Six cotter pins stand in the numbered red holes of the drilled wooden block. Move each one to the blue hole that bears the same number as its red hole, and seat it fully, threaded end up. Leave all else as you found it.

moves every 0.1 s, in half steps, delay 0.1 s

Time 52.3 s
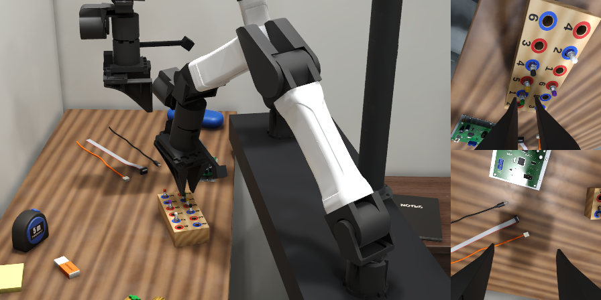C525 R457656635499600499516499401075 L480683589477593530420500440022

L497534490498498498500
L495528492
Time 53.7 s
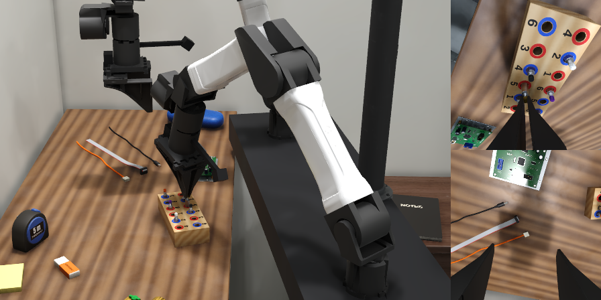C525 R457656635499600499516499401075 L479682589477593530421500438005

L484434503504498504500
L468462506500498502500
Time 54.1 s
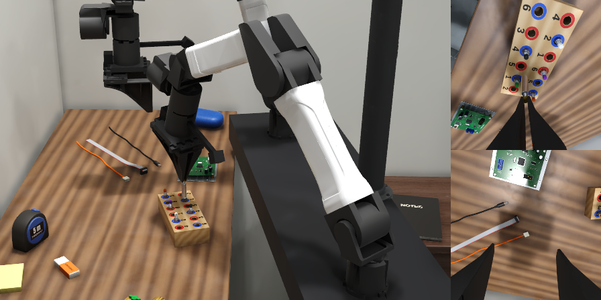C525 R457656635499600499516499401075 L476674589477593529422500438005

L459524517498498498500
L478536505496498498500
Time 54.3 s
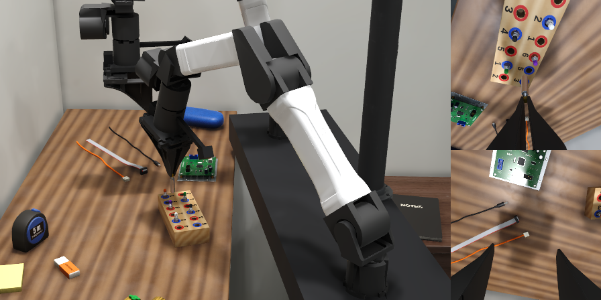C525 R457656635499600499516499401075 L471673592475592530423500436005

L490540495496498496500
L495532492
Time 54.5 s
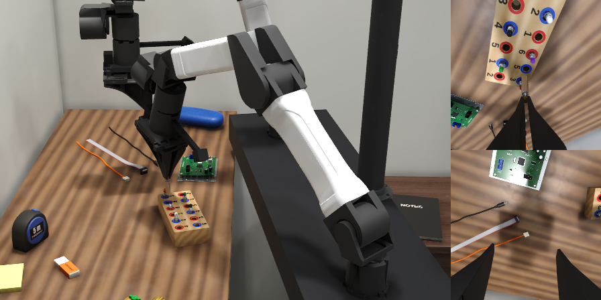C525 R457656635499600499516499401075 L469676593476592529423500436005

L494524492498498498500
L496520494
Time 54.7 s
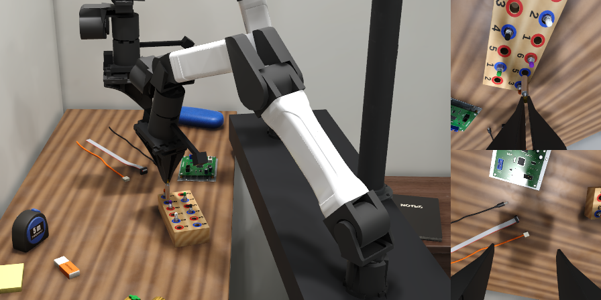C525 R457656635499600499516499401075 L469677592476593529423500436005

hold
hold
L502534494498500498500
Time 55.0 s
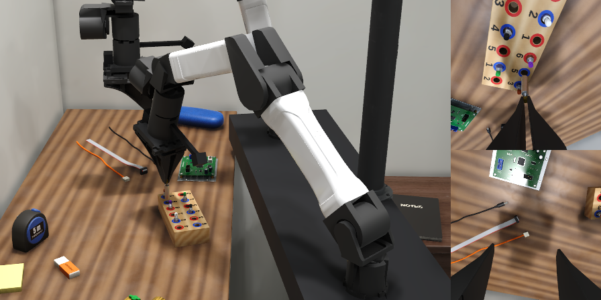C525 R457656635499600499516499401075 L469677592476593529424500436005

L504550494498502498500
L503558492
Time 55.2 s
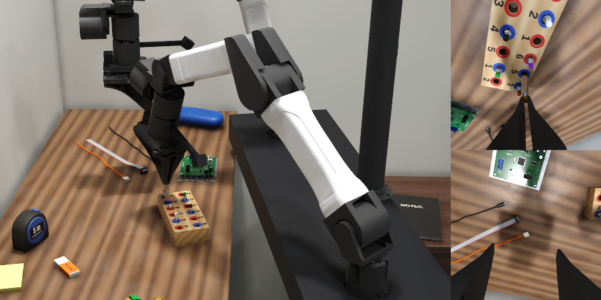C525 R457656635499600499516499401075 L469679592476593529423500436005

L500554494
L502546494496500498500
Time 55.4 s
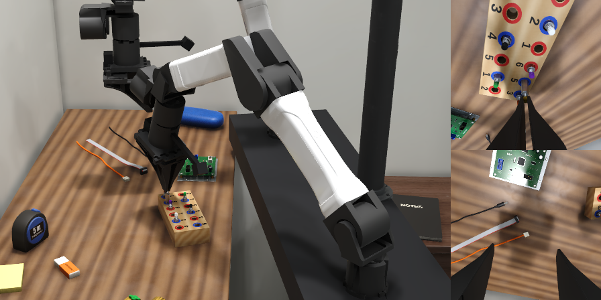C525 R457656635499600499516499401075 L469683592476593529423500436005

L501538492
L499528490
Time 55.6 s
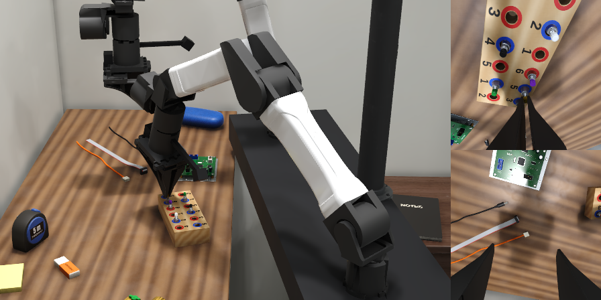C525 R457656635499600499516499401075 L469686592476593529423500436005

L504524494498500496500
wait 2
L501524492496500498517
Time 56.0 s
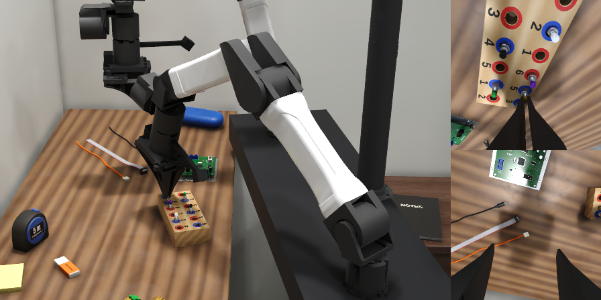C525 R457656635499600499516499401075 L469686592476593529423500436005

hold
hold
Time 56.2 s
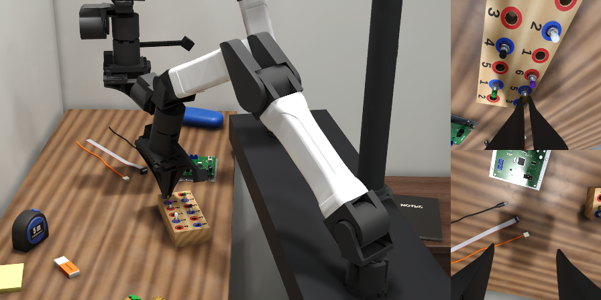C525 R457656635499600499516499401075 L469686592476593529423500436018

hold
L502518494
L500488496500500500500
L496456496502498502500
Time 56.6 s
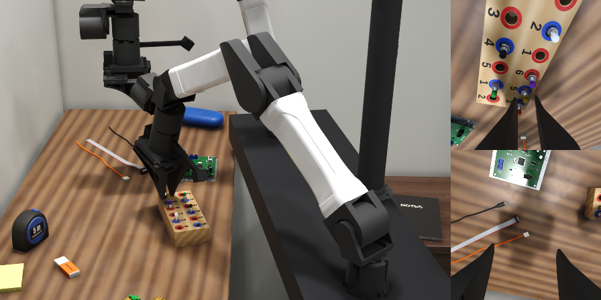C525 R457656635499600499516499401075 L469686592476593529423500436022

L499450484
L498452474504496504500
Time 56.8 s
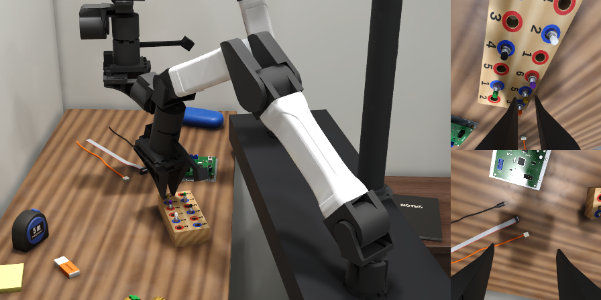C525 R457656635499600499516499401075 L470684591477593528423500436022

L500464470506496506500
L502484476
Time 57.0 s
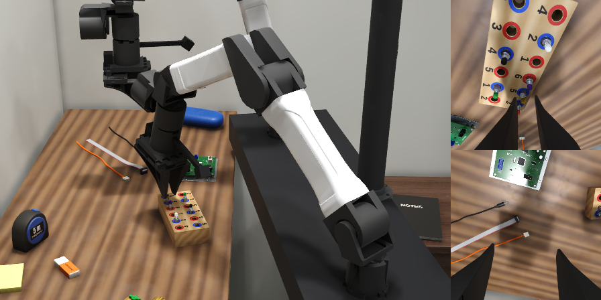C525 R457656635499600499516499401075 L470682588476593527424500435022

L503518482502498502500
L501544484498498496500
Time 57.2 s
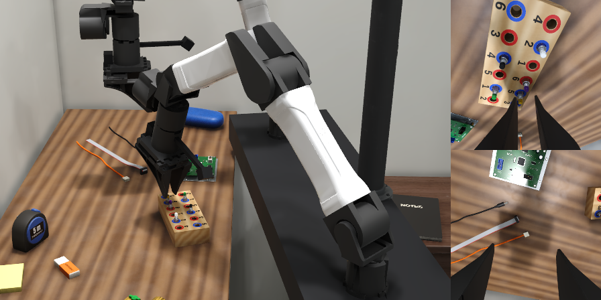C525 R457656635499600499516499401075 L471682586475592529424500435022

L497540490
L496532494498498498500
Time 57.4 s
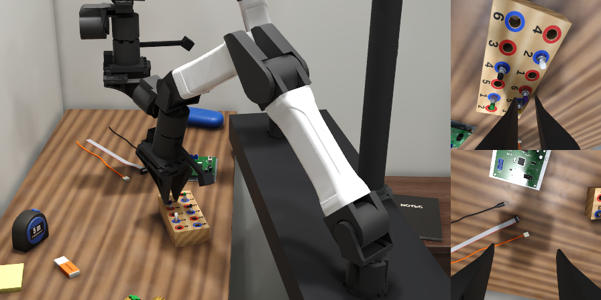C525 R457656635499600499516499401075 L471685585476593528425500434022

hold
L503528492496500496500
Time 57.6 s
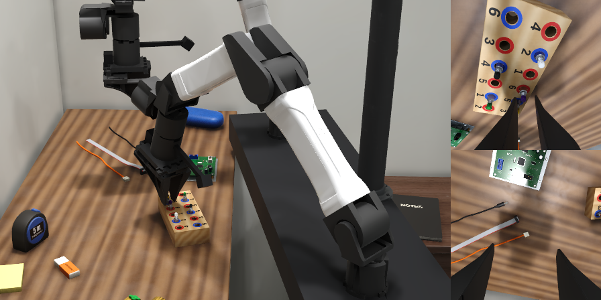C525 R457656635499600499516499401075 L470686585475593529425500434022

hold
hold
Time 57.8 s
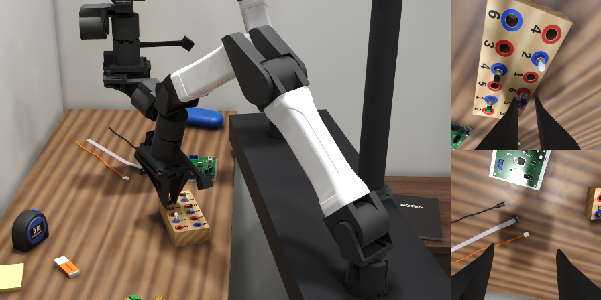C525 R457656635499600499516499401075 L471687585476593528425500434022

L502506498500496498479
L502496504502494498500
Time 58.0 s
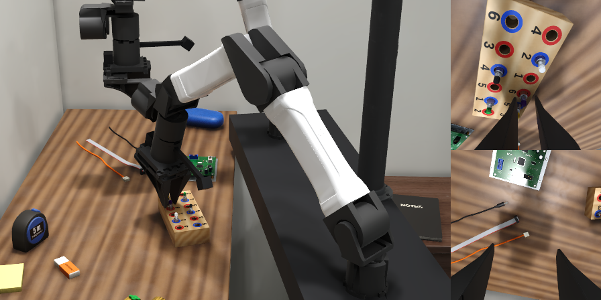C525 R457656635499600499516499401075 L471687585476593528425500434022

L502496502502494498500
hold
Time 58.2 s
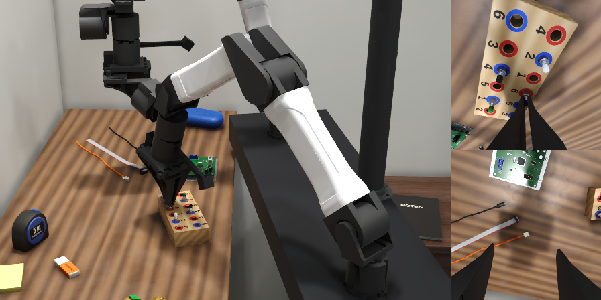C525 R457656635499600499516499401075 L471686586476593528426501433005

L496496496
L496488496498498498500
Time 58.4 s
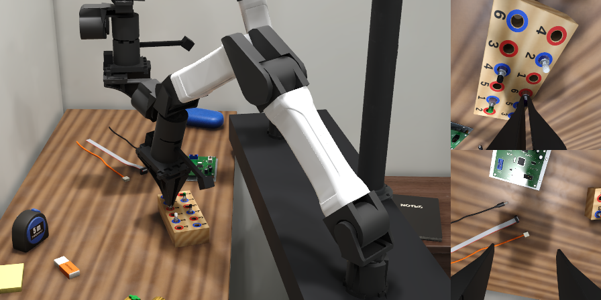C525 R457656635499600499516499401075 L471686586476593528426501432005

L494454502500498500500
L494422504504498504500
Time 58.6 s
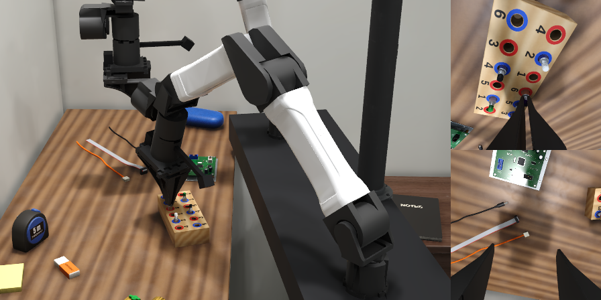C525 R457656635499600499516499401075 L471685585476593528427501432004

L506424496504500502500
L517438485502500502500
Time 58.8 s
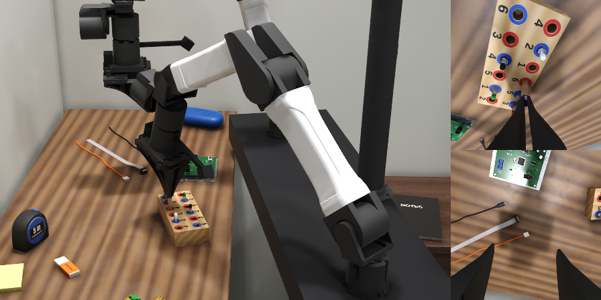C525 R457656635499600499516499401075 L471680585476593528427501432004

L527452480502504504500
L532462474505508508500
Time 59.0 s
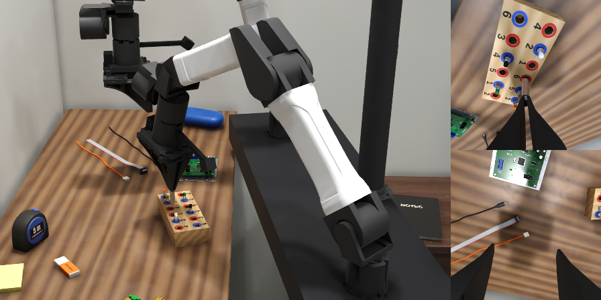C525 R457656635499600499516499401075 L473676584477593527426501433004

L542476463
L549490453
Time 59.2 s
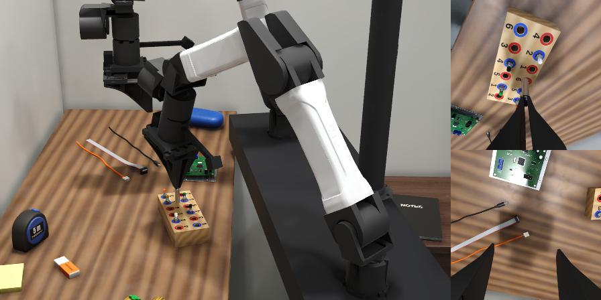C525 R457656635499600499516499401075 L476674580475593529425500434004

L545500451
L535508458504500504500
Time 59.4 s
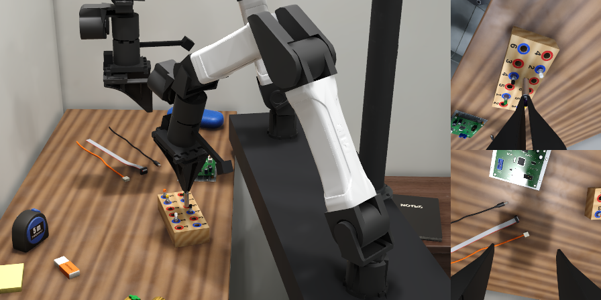C525 R457656635499600499516499401075 L481674575476593529425500434004

L522522471502498500500
L509532481498498498500
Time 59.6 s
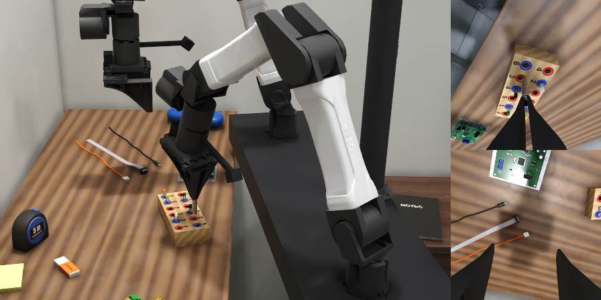C525 R457656635499600499516499401075 L485676571475593529425500434004

L497524492498498498500
L496520496
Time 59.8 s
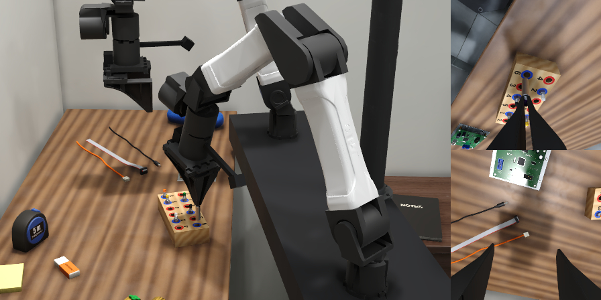C525 R457656635499600499516499401075 L485678570476593528425500434004

hold
hold
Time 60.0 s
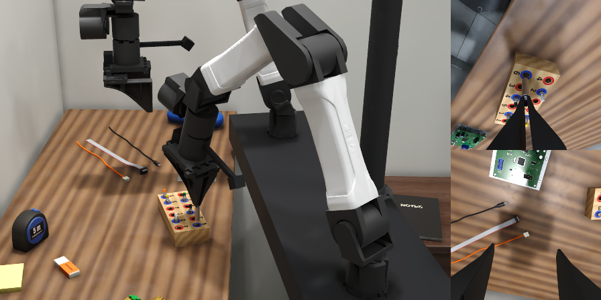C525 R457656635499600499516499401075 L485679570476593528425500434004

hold
L501528492496506500500
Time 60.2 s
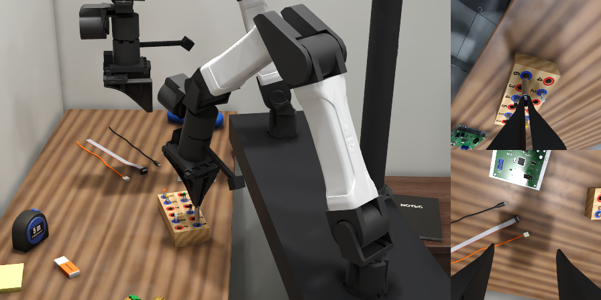C525 R457656635499600499516499401075 L485679570476593528425500434004

L503542490496512502500
L505550490496506500500
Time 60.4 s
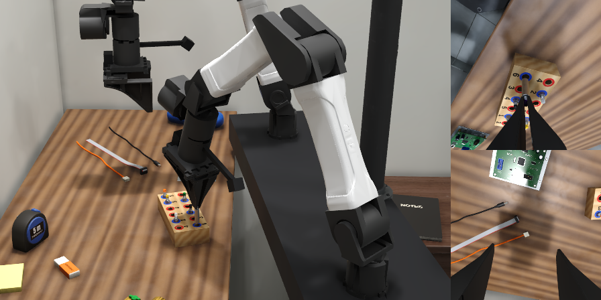C525 R457656635499600499516499401075 L485681569476593528423499436004

L504548496498496498500
L504544494498494496500
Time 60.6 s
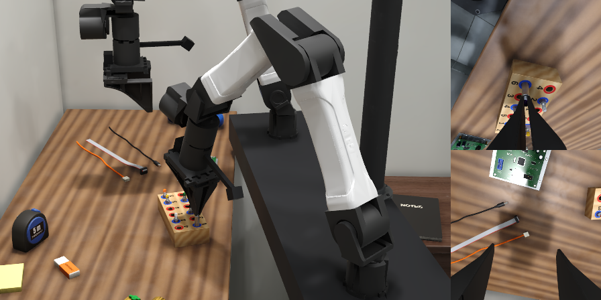C525 R457656635499600499516499401075 L485684569476593528422499437004

L504536494
L506524496
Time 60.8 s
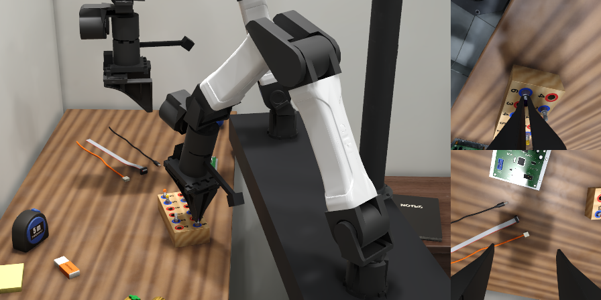C525 R457656635499600499516499401075 L485687569476593528423499436004

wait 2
L506522494498498496518
hold
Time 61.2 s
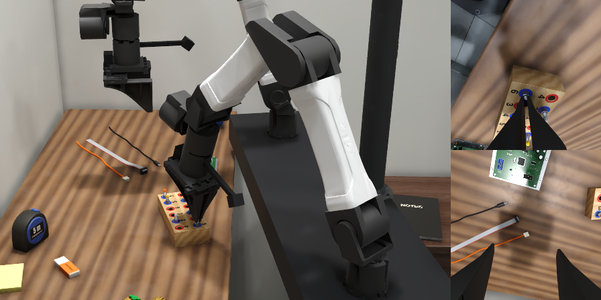C525 R457656635499600499516499401075 L485687569476593528423499436004

hold
hold
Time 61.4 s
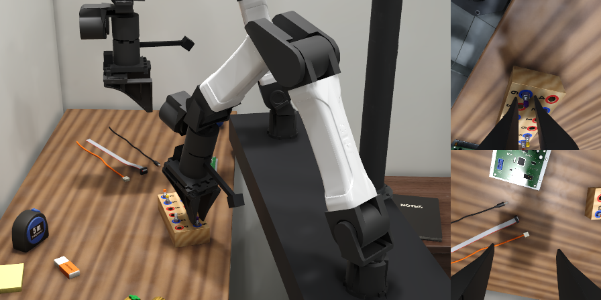C525 R457656635499600499516499401075 L485688569476593528424500436022

L502496498500500500500
L498460504502500502500
L498424502504500504500
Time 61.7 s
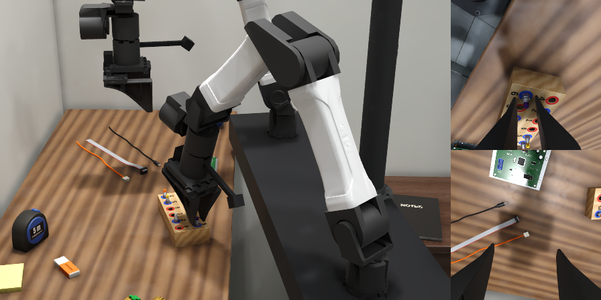C525 R457656635499600499516499401075 L486688569476593528423499436022

L496398502
L507394492506498506528
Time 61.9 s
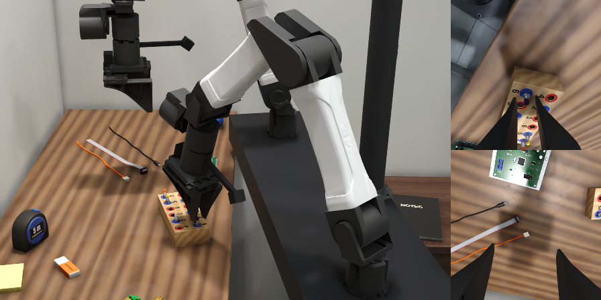C525 R457656635499600499516499401075 L486684568477594527423499436022

L530408472504498502500
L547422449502498500540
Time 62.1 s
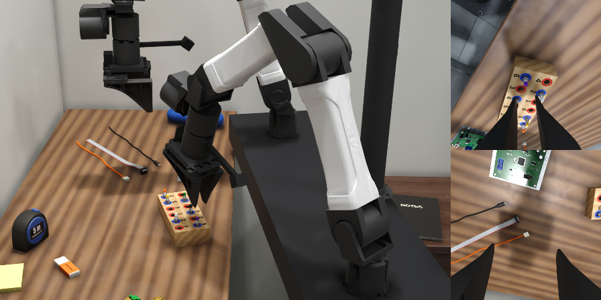C525 R457656635499600499516499401075 L487675567476593528423499436027

L562436436500500498526
L570454429498500498500
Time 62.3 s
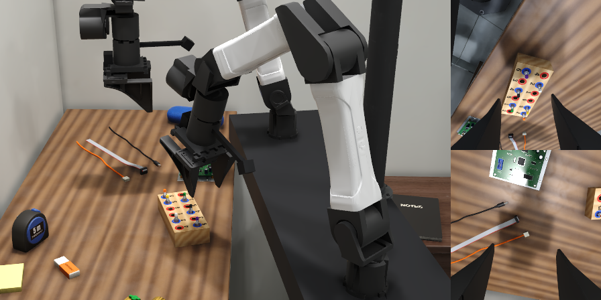C525 R457656635499600499516499401075 L491666563475592529424500435067

L570468427
L562478434
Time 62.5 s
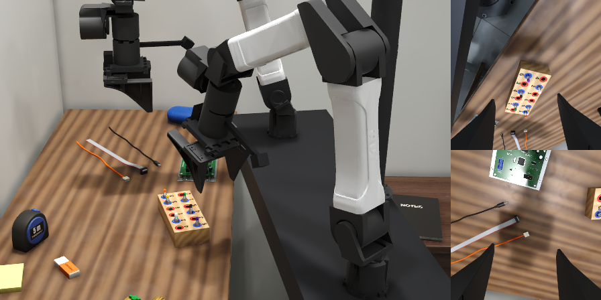C525 R457656635499600499516499401075 L496661557475593529424500435075

L549486451498500500500
L532492468
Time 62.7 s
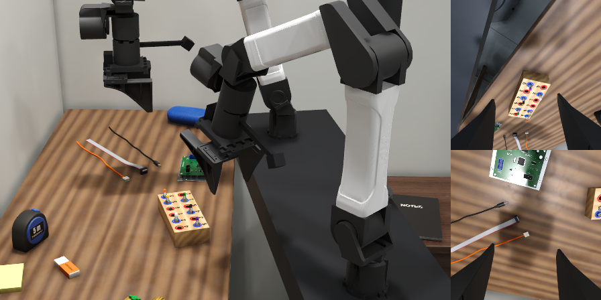C525 R457656635499600499516499401075 L502659551476593528424500435075

hold
hold
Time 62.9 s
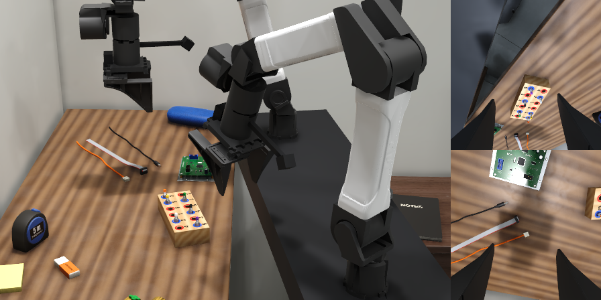C525 R457656635499600499516499401075 L505658548475593528424499435075

hold
hold
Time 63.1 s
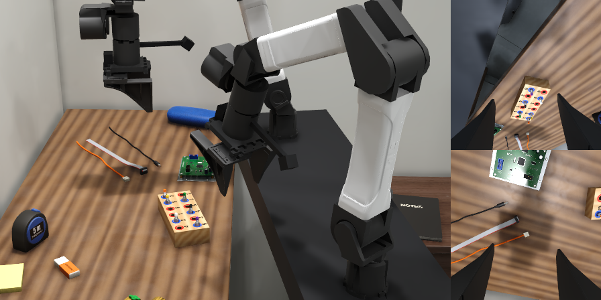C525 R457656635499600499516499401075 L506658547475593528424499435075

hold
hold
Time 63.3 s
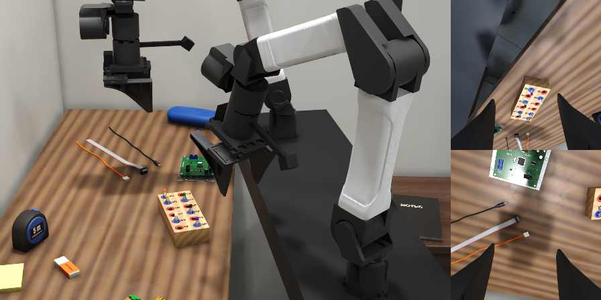C525 R457656635499600499516499401075 L506658547475593528424499435075

hold
hold
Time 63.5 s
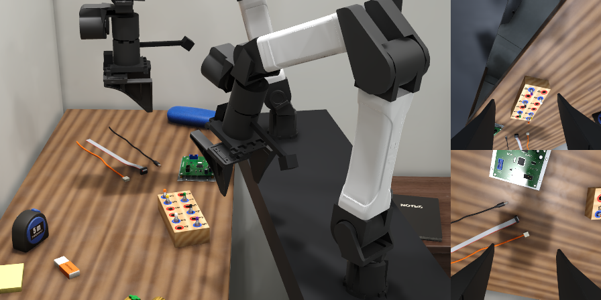C525 R457656635499600499516499401075 L506658547475593528424499435075

hold
hold
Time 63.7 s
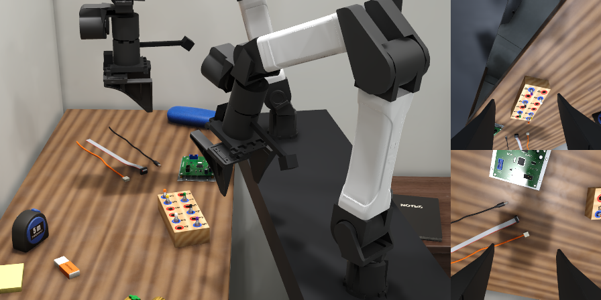C525 R457656635499600499516499401075 L506658547475593528424499435075

done
